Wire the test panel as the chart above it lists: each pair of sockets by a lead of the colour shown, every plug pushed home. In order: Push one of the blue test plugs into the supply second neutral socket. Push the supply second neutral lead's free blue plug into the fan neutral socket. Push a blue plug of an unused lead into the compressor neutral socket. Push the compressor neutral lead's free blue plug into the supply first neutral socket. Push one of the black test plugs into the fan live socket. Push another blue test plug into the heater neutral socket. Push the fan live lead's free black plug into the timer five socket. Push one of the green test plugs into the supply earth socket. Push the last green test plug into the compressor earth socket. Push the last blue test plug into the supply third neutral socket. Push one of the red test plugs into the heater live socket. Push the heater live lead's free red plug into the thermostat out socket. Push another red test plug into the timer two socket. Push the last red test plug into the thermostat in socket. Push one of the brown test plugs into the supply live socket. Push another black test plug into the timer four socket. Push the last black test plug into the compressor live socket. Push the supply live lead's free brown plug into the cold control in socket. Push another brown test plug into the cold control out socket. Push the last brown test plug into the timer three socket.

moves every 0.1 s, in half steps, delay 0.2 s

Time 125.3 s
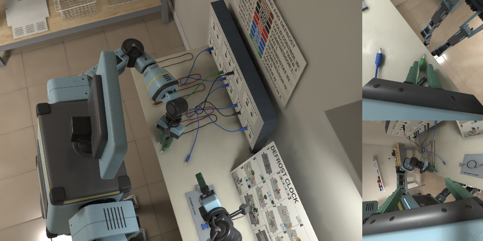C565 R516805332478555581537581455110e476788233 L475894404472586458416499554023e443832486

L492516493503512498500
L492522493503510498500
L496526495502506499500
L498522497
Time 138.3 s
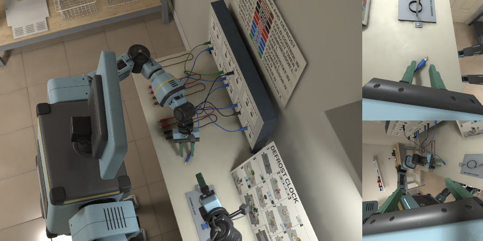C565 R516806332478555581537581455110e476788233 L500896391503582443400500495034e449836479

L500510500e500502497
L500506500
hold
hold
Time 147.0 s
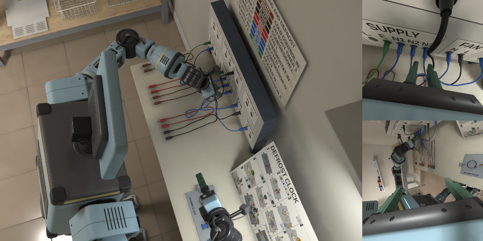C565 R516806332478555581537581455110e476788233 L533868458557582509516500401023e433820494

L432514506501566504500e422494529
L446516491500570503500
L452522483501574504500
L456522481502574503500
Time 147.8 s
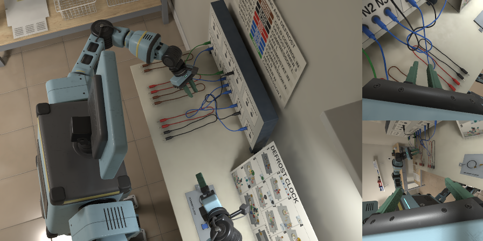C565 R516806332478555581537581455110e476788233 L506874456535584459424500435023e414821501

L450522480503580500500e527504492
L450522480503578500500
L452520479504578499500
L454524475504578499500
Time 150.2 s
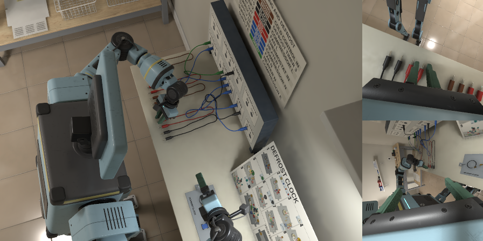C565 R516805332478555581537581455110e476788233 L465896434457588479456500590019e431830493

L500516500
L512510506
L522504509
L526500511e516492495
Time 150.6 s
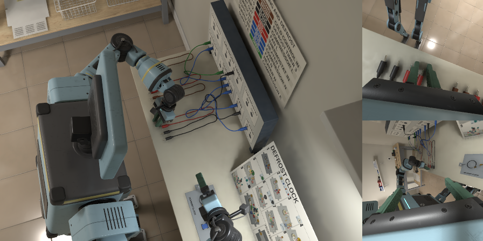C565 R516806332478555581537581455110e476788233 L465899434457588479456500590019e431832493

L527498512
L527498512
L526500511
L519504508
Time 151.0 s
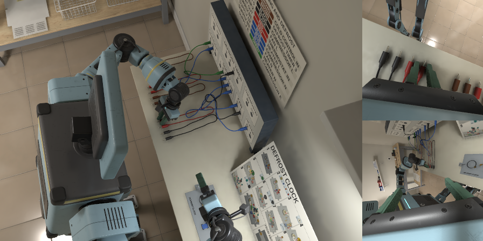C565 R516805332478555581537581455110e476788233 L470899437457588479456500590019e434831492

L511506504
L505506504
hold
hold
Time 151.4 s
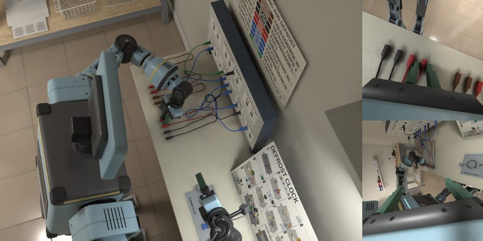C565 R516805332478555581537581455110e476788233 L473900438456587479456500590019e435831491

hold
L504504502500500497481
L504502502
hold
hold
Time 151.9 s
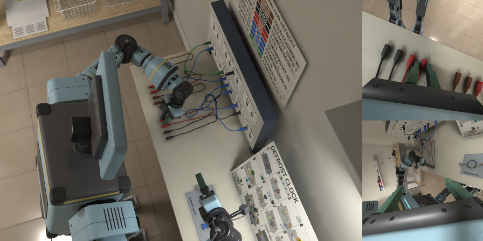C565 R516806332478555581537581455110e476788233 L473900438457587479456500590012e435831491

hold
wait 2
L500492500
L499480498500498500500
L505464494500488500500
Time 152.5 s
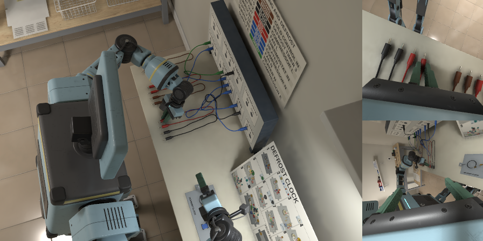C565 R516806332478555581537581455110e476788233 L473900438457588479457500590011e435831491

L512452486500474500500
L522450473500456500500
L531452462498440501500
L536454458498430501500e492482509
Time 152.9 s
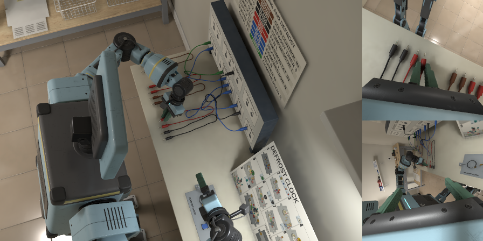C565 R516805332478555581537581455110e476788233 L475891436461588473444500583011e434828492

L539454458500426500500e490478510
L540454457500424500500e489482508
L540454457500424500500e490484507
L539456458498424501500e495482504
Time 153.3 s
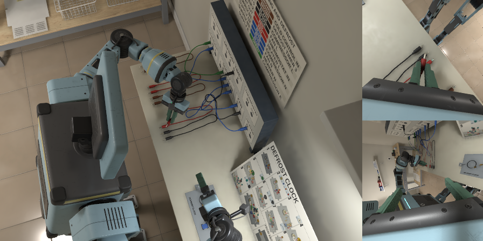C565 R516805332478555581537581455110e476788233 L484881426480588457409500542011e432824494

L542458459498424501500
L550462457500426500500
L558472451500426500500
L568478447498424501500
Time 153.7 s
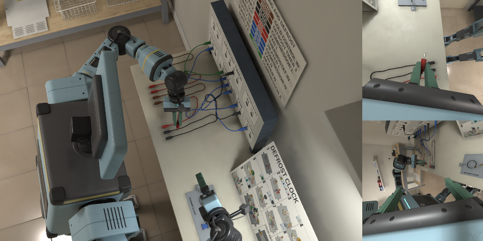C565 R516805332478555581537581455110e476788233 L493871417507588453401500486011e433821494

L576486445498422501500
L583490450500424500500e575488446
L586494458500424500500e576488438
L593498470499424498500e573494430
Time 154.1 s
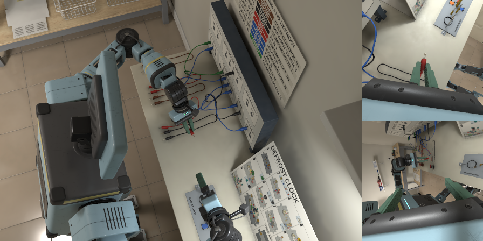C565 R516806332478555581537581455110e476788233 L509867406531588464424500435011e448818485

L600500483498424501500
L602502493498422501500
L602504496500424500500
L596508498500430500500
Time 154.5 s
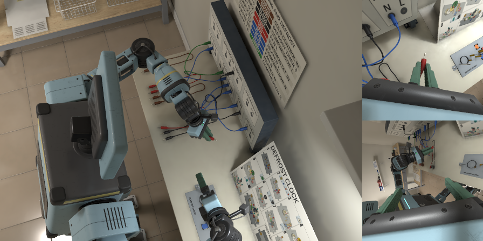C565 R516805332478555581537581455110e476788233 L530867401545588486472500404011e463818469

L584512499500438500500
L562522503500458500500e530504430
L541530504500478500500
L522526506500490500500
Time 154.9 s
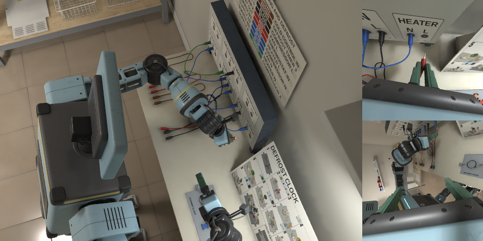C565 R516806332478555581537581455110e476788233 L550869400547588509520500402011e473819450

L511518504
L504508502
L500504500
hold
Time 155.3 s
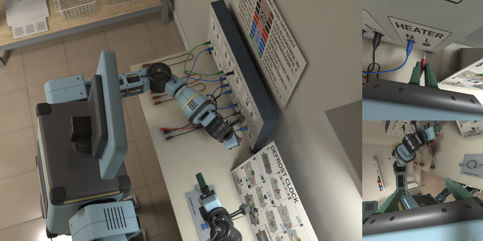C565 R516806332478555581537581455110e476788233 L555873401546588513527500404011e474821447

hold
hold
L503498500
L507498500
L510498497
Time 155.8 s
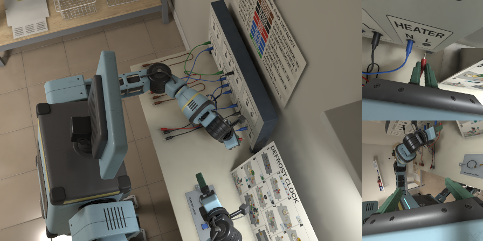C565 R516806332478555581537581455110e476788233 L555873401546588513527500404011e474821447

L510498497
L510496500
L511498502
L511500502
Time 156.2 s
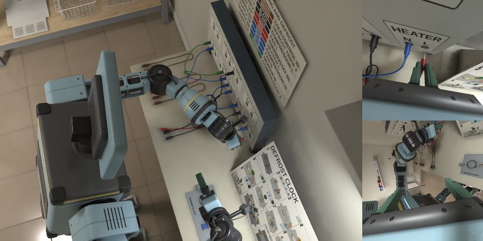C565 R516806332478555581537581455110e476788233 L557873401546588513527500404011e475820445

L511500502
L511500502
L510500503
L511500504
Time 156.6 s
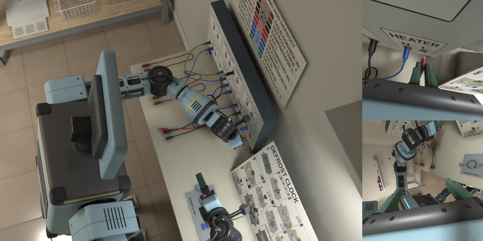C565 R516806332478555581537581455110e476788233 L560873401546588513527500404011e475820443

L512500506
L516500505
L520500507
L526500508
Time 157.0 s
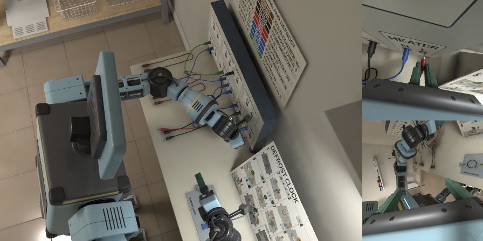C565 R516805332478555581537581455110e476788233 L560873401544589513527500404011e476821441

L530500510
L504502502500500497500
hold
L503504500500500497500
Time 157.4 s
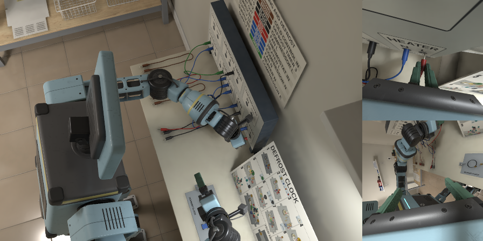C565 R516805332478555581537581455110e476788233 L561872402544589513527500404012e476821441

hold
hold
hold
L501498502500500497500
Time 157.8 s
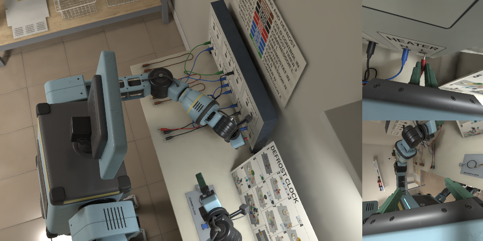C565 R516805332478555581537581455110e476788233 L561873401544589513527500404011e476821441

L498498501
hold
L498500501
hold
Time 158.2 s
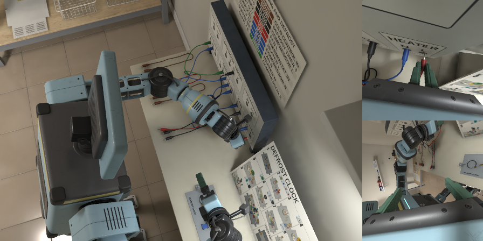C565 R516805332478555581537581455110e476788233 L561873402546588513527500404011e476821442

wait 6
L497500500
L494500499
L493500500500500503500
L495500506499500506500
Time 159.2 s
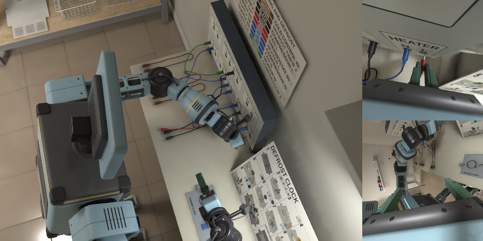C565 R516806332478555581537581455110e476788233 L560873402546588513527500404011e475821443

L499498508498500507500
L505500506498500507500
L508500504
L510500503
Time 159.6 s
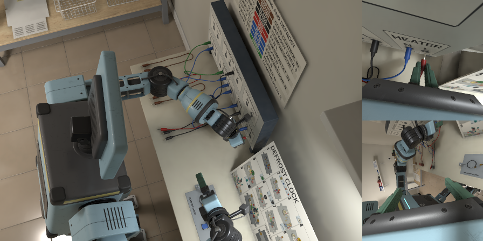C565 R516806332478555581537581455110e476788233 L559873403542590512527500404011e475821443

L511500502
L511500502
L512500503
L512500503
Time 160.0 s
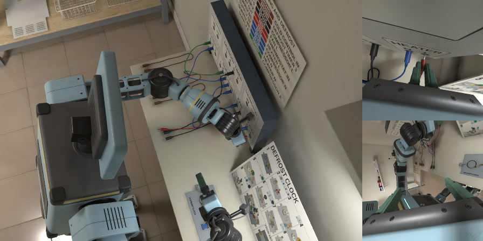C565 R516805332478555581537581455110e476788233 L561873403541591512527500404011e476821441

L514500505
L514500505
L516500505
L519500506
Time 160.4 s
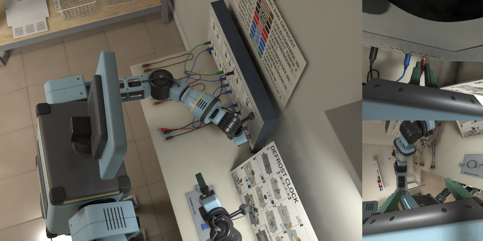C565 R516805332478555581537581455110e476788233 L563873404540591512527500404011e476821439

L519500506
L522500506
L525500506
L504502502500500500500
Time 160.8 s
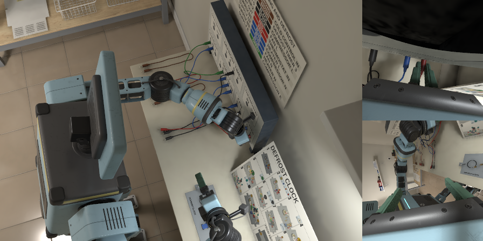C565 R516805332478555581537581455110e476788233 L564873404539591512527501404011e477820436

L504502502499502496500
hold
L506502501500500497500
hold
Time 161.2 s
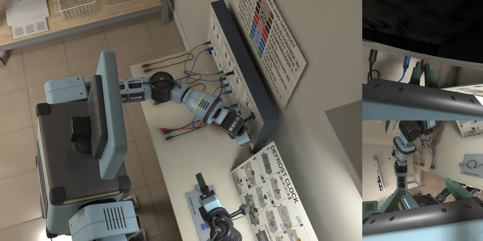C565 R516806332478555581537581455110e476788233 L564873404539591511527500404011e477821438

hold
L503502500500500500500
hold
hold
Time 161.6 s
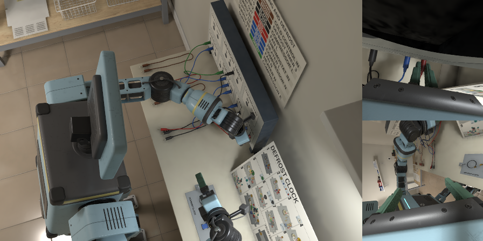C565 R516805332478555581537581455110e476788233 L564873404539591512528501404011e477821437

hold
L500500500
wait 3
L500500500500500500512
hold
hold
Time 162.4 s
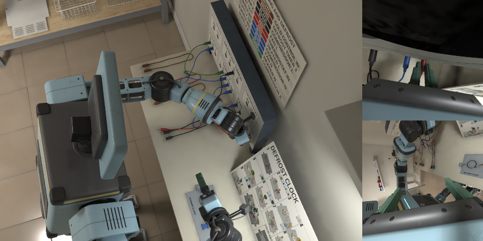C565 R516805332478555581537581455110e476788233 L564873404539591512528500404011e477821437

hold
hold
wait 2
L497496500
L490490497500500497500
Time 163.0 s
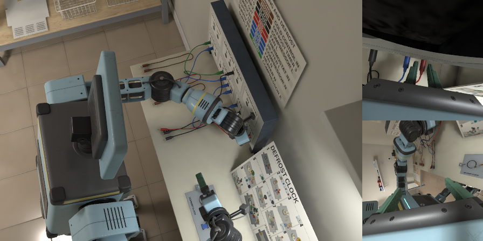C565 R516806332478555581537581455110e476788233 L564873404539591512528500404023e477821437

L475482496501504494500
L459476496500510497500
L449480498500524500500
L446492501500542500500
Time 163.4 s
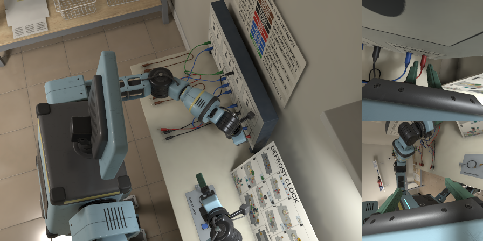C565 R516806332478555581537581455110e476788233 L559869403542590511524500403023e475820444

L446508508500558497500e464508582
L444514512500568497500e458510584
L442518516499574498500e456514578
L441520514500574500500
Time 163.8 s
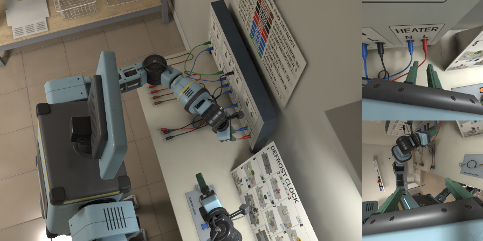C565 R516805332478555581537581455110e476788233 L547869404544590493484501401023e467821461

L444516515499574498500
L442516513499574498500
L442518516499574498500
L440518517499576498500
